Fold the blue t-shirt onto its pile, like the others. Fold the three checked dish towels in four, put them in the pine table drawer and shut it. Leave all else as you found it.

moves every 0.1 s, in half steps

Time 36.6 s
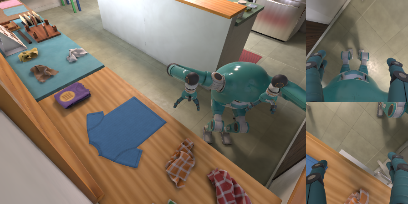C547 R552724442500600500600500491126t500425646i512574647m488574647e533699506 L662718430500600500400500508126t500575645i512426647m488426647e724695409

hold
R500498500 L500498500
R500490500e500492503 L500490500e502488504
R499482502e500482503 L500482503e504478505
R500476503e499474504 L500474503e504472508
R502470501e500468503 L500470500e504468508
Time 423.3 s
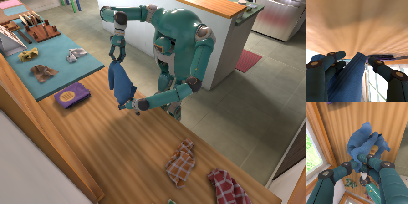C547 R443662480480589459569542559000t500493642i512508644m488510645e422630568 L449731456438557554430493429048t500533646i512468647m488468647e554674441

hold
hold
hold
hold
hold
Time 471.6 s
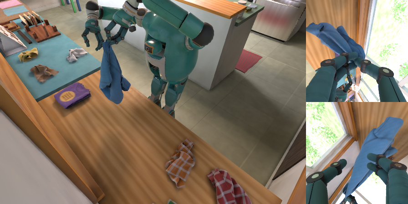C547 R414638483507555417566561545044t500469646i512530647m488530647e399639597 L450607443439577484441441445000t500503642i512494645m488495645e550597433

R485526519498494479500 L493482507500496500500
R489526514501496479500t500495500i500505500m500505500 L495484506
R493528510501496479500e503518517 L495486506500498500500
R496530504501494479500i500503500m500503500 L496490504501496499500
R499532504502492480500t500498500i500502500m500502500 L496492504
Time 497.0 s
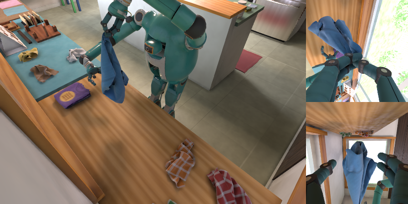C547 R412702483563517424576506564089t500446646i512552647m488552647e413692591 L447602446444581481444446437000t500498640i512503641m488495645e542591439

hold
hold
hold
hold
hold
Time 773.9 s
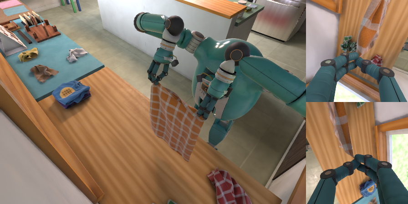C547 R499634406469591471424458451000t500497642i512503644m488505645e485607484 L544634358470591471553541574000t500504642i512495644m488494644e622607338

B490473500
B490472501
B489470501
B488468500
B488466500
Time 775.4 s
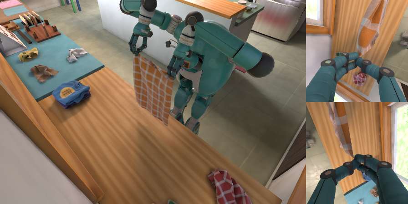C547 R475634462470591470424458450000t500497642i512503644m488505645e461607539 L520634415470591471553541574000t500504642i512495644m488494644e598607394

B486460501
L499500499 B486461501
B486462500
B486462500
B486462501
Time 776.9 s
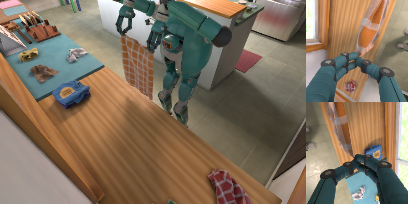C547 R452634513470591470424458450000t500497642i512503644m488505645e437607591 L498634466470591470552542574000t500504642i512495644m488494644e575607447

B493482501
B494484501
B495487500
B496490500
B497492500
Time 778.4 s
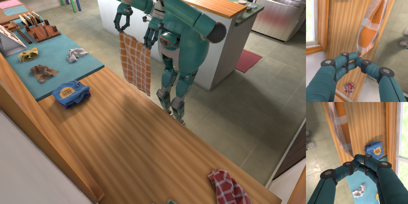C547 R448634521470591470424458450000t500497642i512503644m488505645e433607601 L494634474470591470552541575000t500504642i512495644m488494644e572607456

E500545
E500577
E500599
E500602
E500583
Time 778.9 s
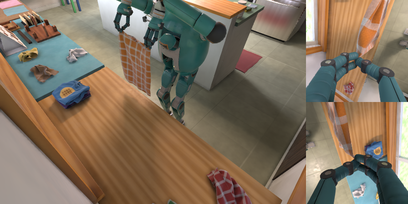C547 R448634521470591470424458450000t500497642i512503644m488505645e433607601 L494634474470591470552541575000t500504642i512495644m488494644e572607456

E500551
hold
hold
hold
hold
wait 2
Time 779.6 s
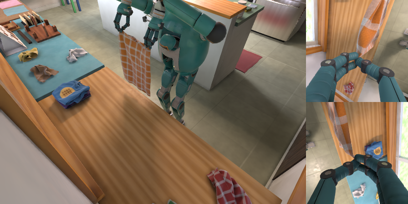C547 R448634521470591470424458450000t500497642i512503644m488505645e433607601 L494634474470591470552541575000t500504642i512495644m488494644e572607456

R520514522503500497500 L519514521503502497500
R539530543507498496500 L535532542506504494500
R542540549508498494500 L540540547506504491500
R536544543510498493500 L535544542507504490500
R526548531508498491500 L525548529508504491500
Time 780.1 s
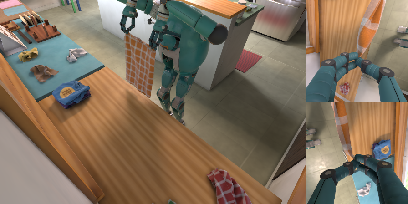C547 R457642531474593475423464447000t500497642i512503644m488505645e432608604 L502642483474593475556536574000t500504642i512495644m488494644e573608455

R517552520508500491500 L516554518508504491500
R510558510508500491500 L509558508508502491500
R503562503507500493500 L503562503507500493500
R499570499507498493500e490528499 L500570500507500493500
R499574499507498493500 L497576500507500493500
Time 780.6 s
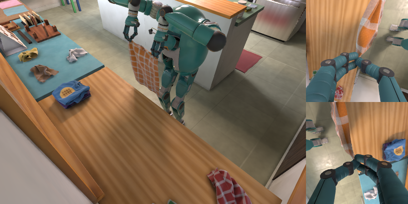C547 R459659534481596482421474445000t500497642i512503644m488505645e429615605 L504659486481596482560526576000t500504642i512495644m488493645e573616452

R500578500507500493500 L499580499507500493500e496534490
R500582500506500494500 L500582500507500493500
R500584500506500494500 L499584499506500494500
R499582499507500493500 L499582499506500494500
R499582499507500493500 L501582499506500494500
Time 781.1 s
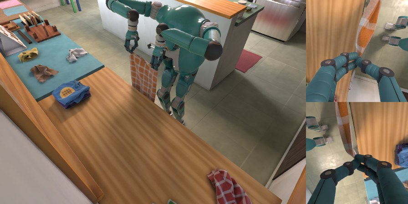C547 R459681534487598488420482443000t500497641i512503644m488505645e426627603 L504681486487598488561518577000t500504642i512495644m488493645e571628449

R500580497504500493500 L499578499506502494500
R491576492 L491576492
R483572483e498536493 L483574483501500499500
R473568474e500532489 L473570474
R466562467 L464562465
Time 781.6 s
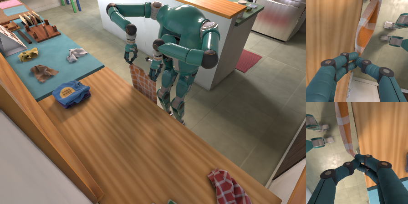C547 R455701530490599490419486443000t500497641i512503644m488505645e425638600 L501702483490599490562514577000t500504642i512495645m488493645e569639449

R461556462497498503500 L460554461497500503500
R457544458494500506500 L455542460493500507500
R453534454493500507500 L451534456493500510500
R451526456493500507500 L451528453494500509500
R468516469 L468516469496500504500
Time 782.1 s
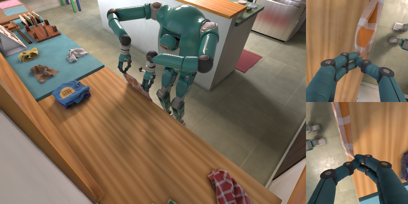C547 R443713519485598487420480444000t500497641i512503644m488505645e426645595 L488713471486598487561519577000t500504642i512495644m488493645e564647450

hold
hold
hold
hold
hold
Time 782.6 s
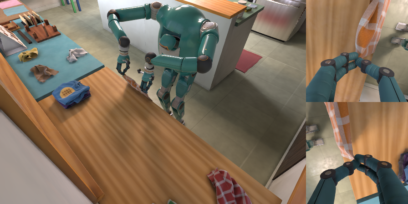C547 R442714517485598486420479444000t500497641i512503644m488505645e426646595 L487714470485598486561521577000t500504642i512495644m488493645e563647450

R500498500
hold
hold
hold
hold
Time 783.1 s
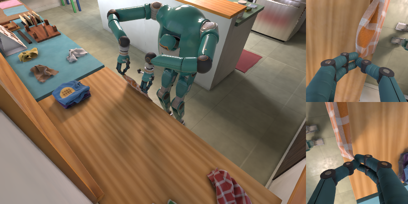C547 R442714517485598486420479444000t500497641i512503644m488505645e426646595 L487714470485598486561521577000t500504642i512495644m488493645e563647450

hold
hold
hold
hold
hold
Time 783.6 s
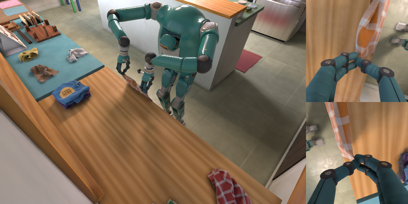C547 R442714517485598486420479444000t500497641i512503644m488505645e426646595 L487714470485598486561521577000t500504642i512495644m488493645e563647450

hold
hold
hold
hold
B503500500
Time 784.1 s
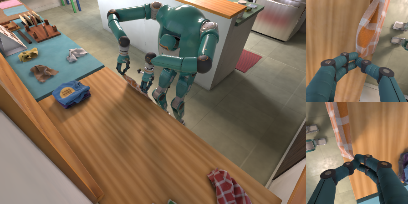C547 R442714517485598486420479444000t500497641i512503644m488505645e426646595 L487714470485598486561521577000t500504642i512495644m488493645e563647450

B513499499
B528499499
B542498498
B552498497
B557498497
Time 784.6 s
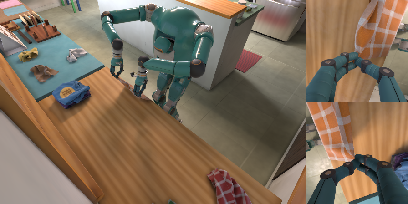C547 R429714507485598486420479444000t500497641i512503644m488505645e414646584 L474714459485598486561521576000t500504642i512495644m488493645e550647439

B558498497
B553497498
B543498498
B530499498
B516499499
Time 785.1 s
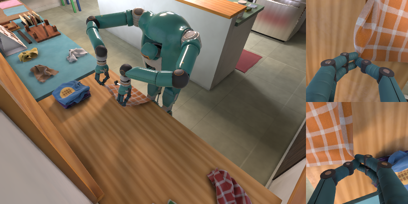C547 R409714491485598486419480445000t500497641i512503644m488505645e394646568 L454714443485598486562520576000t500504642i512495644m488493645e530647421

hold
hold
hold
hold
hold
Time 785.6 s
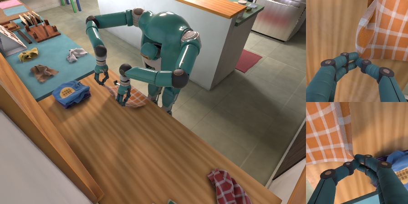C547 R408714490485598486419479445000t500497641i512503644m488505645e394646568 L453714442485598486562521576000t500504642i512495644m488493645e529647421

hold
hold
hold
hold
hold
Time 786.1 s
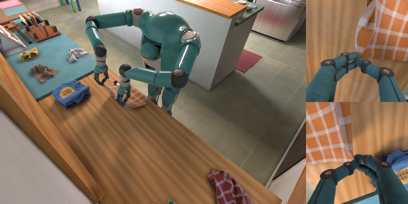C547 R408714490485598486419479445000t500497641i512503644m488505645e394646568 L452714442485598486562521576000t500504642i512495644m488493645e529647421

hold
hold
hold
hold
hold
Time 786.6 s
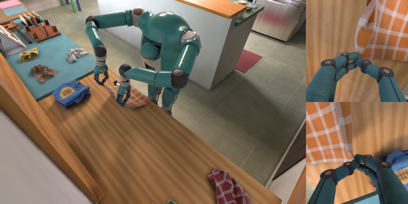C547 R408714490485598486419479445000t500497641i512503644m488505645e394646568 L452714442485598486562521576000t500504642i512495644m488493645e529647421

hold
R488506481497500503500 L490506482497500503500
R478512463495498506500 L479512464495500506500
R473516456493498507500 L475514457493498507500
R470514456493498507500 L473512458493498507500
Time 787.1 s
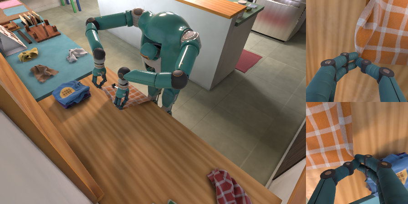C547 R404716484481597483420475445000t500497641i512503644m488505645e394647564 L449716435482597483561525576000t500504642i512495644m488493645e528648421

R469512460493498507500 L470510461493500507500
R468510461493498507500 L468510464493500507500
R466510463495498506500 L466510466495500506500i500518491
R465510464495500506500 L465508467495500506500
R464508466495500506500 L464508466495500506500
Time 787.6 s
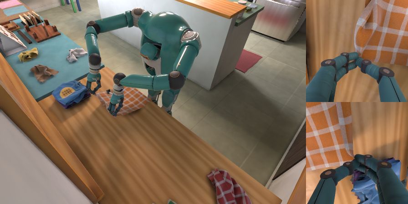C547 R395719473476595478422468446000t500497642i512503644m488505645e397650558 L440719425477595478559532574000t500504642i512495645m488494645e525651423

R465508467496500504500 L464508466495500506500t500480487
R465508467494500503500 L466506466496500504500m500519490
R468506470495500506500 L468506470496500504500
R480502481 L480502481
R493500493
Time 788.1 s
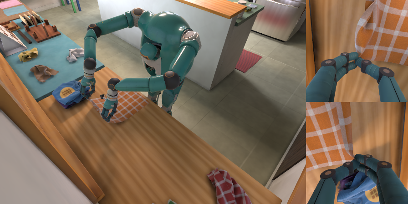C547 R386720465472593475424463447000t500497642i512503644m488505645e399652553 L432720417474593474558537573000t500504642i512495645m488494644e520652425

hold
L500500500
hold
hold
hold
hold
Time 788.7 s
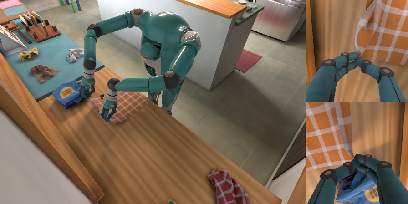C547 R386720465472593475424463447000t500497642i512503644m488505645e399652553 L431720417473593474557537573000t500504642i512495645m488494644e520652425

R515486517501500496500 L512486517503500500500
R527472533504500493500 L525474535506500497500
R531466540505498494500 L532470541505500494500
R534476540507498493500 L535476539507500493500
R537482537507500493500 L537482537508500491500
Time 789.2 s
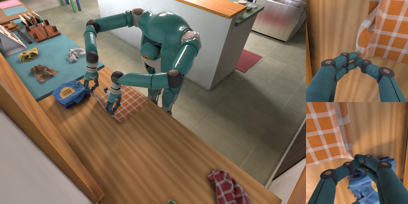C547 R393715473477595478422468445000t500497642i512503644m488505645e396648559 L438715425476595478558532575000t500504642i512495645m488494645e524649423

R539486537507500493500 L538486536507500493500
R541490538507500493500 L541492538507500493500
R539492537507500493500 L539494537507500493500
R522496523 L523498525
R507500507 L507500507
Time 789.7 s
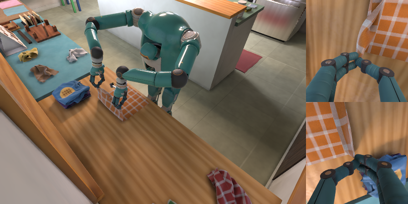C547 R403712482482597483421475444000t500497641i512503644m488505645e395646563 L448712435481597483560525576000t500504642i512495645m488494645e528647421

hold
hold
hold
hold
R500498500 L501498501
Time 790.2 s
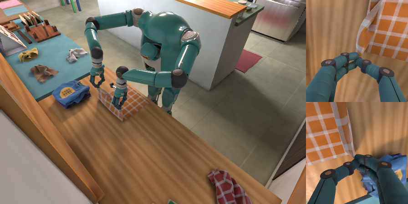C547 R403712482483597483421476444000t500497641i512503644m488505645e395646563 L448712435482597483560524576000t500504642i512495645m488494645e528647421

L501496501
hold
hold
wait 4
B496500500
B485500501
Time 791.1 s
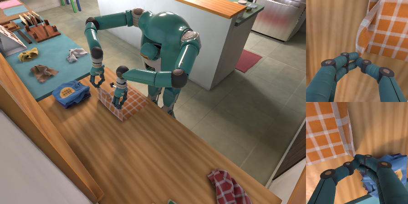C547 R403712482483597483420476444000t500497641i512503644m488505645e395646564 L448712435482597483560524576000t500504642i512495645m488494645e528646421

R503498503 B469500501
B457500501
B453500501
B459500502
B474500501
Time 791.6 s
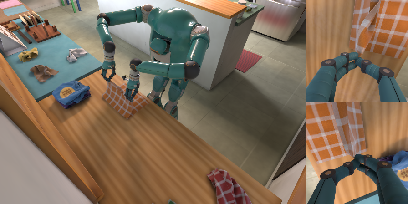C547 R420711498482597482421475444000t500497641i512503644m488505645e410646577 L466711451481597483560525576000t500504642i512495645m488494645e544646436

hold
hold
hold
hold
L503496503500500500500
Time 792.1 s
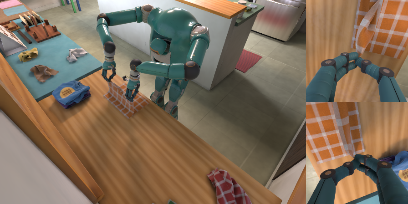C547 R420712497483597483421476444000t500497641i512503644m488505645e411646579 L465712450482597483560524576000t500504642i512495645m488494645e545646437

L501498501
hold
hold
hold
hold
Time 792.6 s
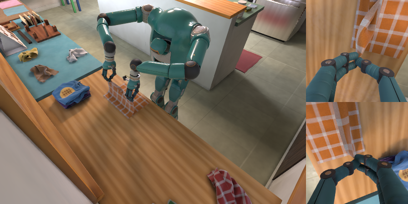C547 R420712498483597483421476444000t500497641i512503644m488505645e411646579 L465712450482597483560524577000t500504642i512495645m488494645e545646437

hold
hold
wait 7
R509510511504500496500 L510510512497500503500
R518520522508500491500 L520522522494500506500
R522526526510500490500 L525528526494500506500
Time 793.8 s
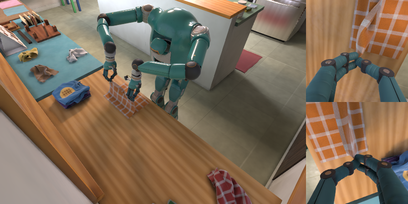C547 R422714500486598486420480443000t500497641i512503644m488505645e411647579 L467714453480596481559527576000t500504642i512495645m488494645e547648437

R523526525510500490500 L523526525494502506500
R520526522510500490500 L522526523493502507500
R520526519510500490500 L523528522493500507500
R519526518511500491500 L520526519494500506500
R519526518510500490500 L520526519494500506500
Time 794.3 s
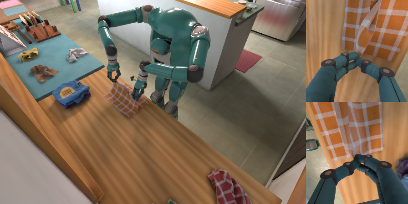C547 R428721506495600495419493442000t500497641i512503644m488505645e411650579 L473721459474594476558535574000t500504642i512495645m488494645e551652436

R517526517508500491500 L519528518494500506500
R517528517508498491500 L519530518494500506500
R516530515508498491500 L516530518493500507500
R516530515508500491500 L517530517493500507500
R515528514507500493500 L516530515493500507500
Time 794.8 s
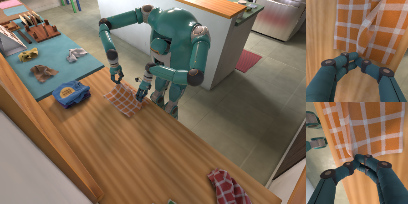C547 R433729511503600503419504442000t500498641i512503644m488505645e412655579 L478729463469590470555543571000t500504642i512495645m488494644e553658436

R512526511507500493500 L515528514494500506500
R507518507 L509518508
hold
hold
hold
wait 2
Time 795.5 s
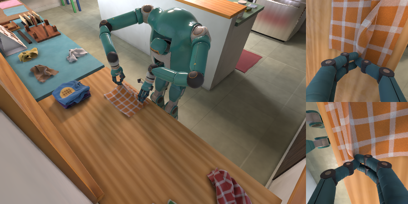C547 R434733512506600506419508442000t500498641i512503644m488505645e413657579 L480733465466589468554546570000t500504642i512495645m488494644e554662437

R499500499 L499500499499500501500
hold
R500500500
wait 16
R502508504501498499500 L504508504500502500500
R504516507503498497500 L509516508
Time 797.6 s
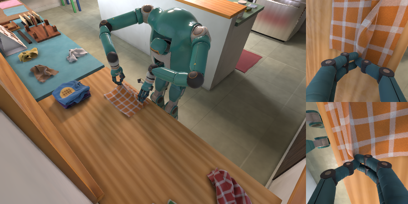C547 R434733513506600506419509442000t500498641i512503644m488505645e413657579 L480733465466588468554547570000t500504642i512495645m488494644e554662437

R506520508503498497500 L512520511500502500500
R506520508503498497500 L512518511499502499500
R506520508503498497500 L510518510499502499500
R506520508503496497500 L510518510
R504520507 L510518510501502499500
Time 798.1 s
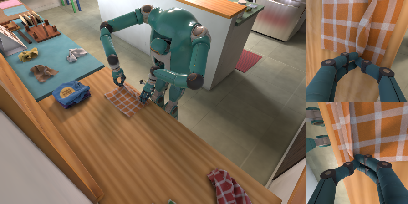C547 R436738515509599509420512441000t500498641i512503644m488505645e413661579 L482738468466588468555547569000t500504642i512495645m488494644e554666438

R504518507503498497500 L510518510500504497500
R504510504 L506510506
R500506503m500481490
hold
hold
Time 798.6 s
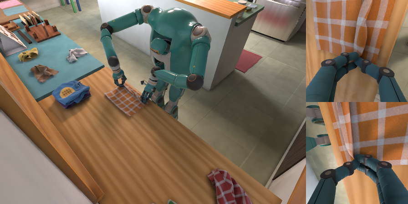C547 R436741516510599510421514440000t500498641i512503644m488506645e414662579 L484741469466589468557546568000t500504642i512495645m488494645e554667438

hold
hold
R503500503497500500500t500519488 L500500500m500518491
R506500506t500512493i500489494m500487494 L501498501t500486492i500512494m500513494
R507500507499500501500t500499500i500501499m500499499 Lt500500499i500501499m500502499
R507500504t500489504i500509502m500507501 L501496501t500510504i500492502m500493502
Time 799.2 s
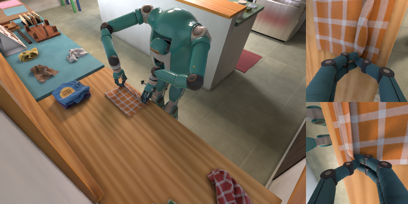C547 R437741517510599509421513440000t500497641i512504645m488506645e413662580 L484740469466589468557546568000t500505642i512494645m488493645e555667438

R504500504499500501500t500484505i500513502m500511502 L501496501t500514504i500488502m500489502
R504500504
R504500504499500501500t500490502i500509501m500509501 L501498501499498501500t500509501i500491501m500492501
R503500503499500501500t500496500i500504500m500504500 Lt500504500i500497500m500497500
R501500501499500501500t500495500i500505500m500505500 Lt500505500i500495500m500495500
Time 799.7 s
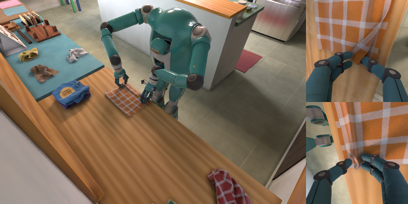C547 R439741518508599508421511440021t500480646i512518647m488518647e413662581 L485740470466588467556547568021t500520646i512481647m488482647e555667438

R501500501499500501500
Rm500503500
hold
R500498500
hold
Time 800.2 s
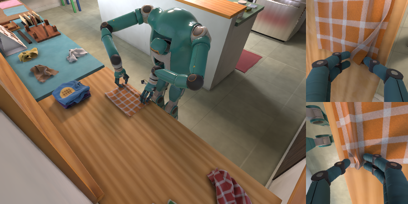C547 R439741518508599507421510440028t500477646i512522647m488522647e413662581 L485740470466588467556547568028t500523646i512478647m488478647e555667438

R500496500499500501500 L503498503503500500500
R501494501 L506496506504500498500
R503488503499500501500 L509494508503500497500
R503486503499500501500 L514494511501500496500
R502484504497500503500 L517492514504500496500
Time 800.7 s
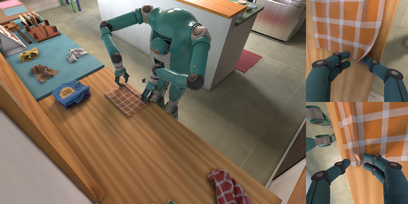C547 R439739518506600506421508440028t500477646i512522647m488522647e412660582 L487739472468590470557544569028t500523646i512478647m488478647e555667438

R503482506 L517490514504500496500
R504478507499500501500 L516488512503500497500
R503478506499500501500 L516488512504500496500
R503474506497502503500 L513482510507498493500
R502472507497504503500 L510474507512496490500
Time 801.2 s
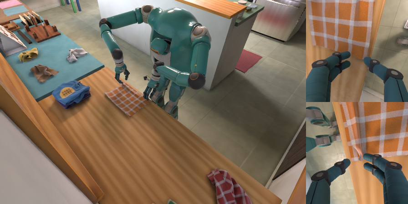C547 R440732520504600503420505440028t500477646i512522647m488522647e411657585 L491735475473593474559537572028t500523646i512478647m488478647e556664437

R500466508496506504500 L510464501514494488500
R502462510496506504500 L511454500515494487500
R502458510496506504500 L513448501515494487500
R500460508497506503500 L511448500514494488500
R500474506 L506466500
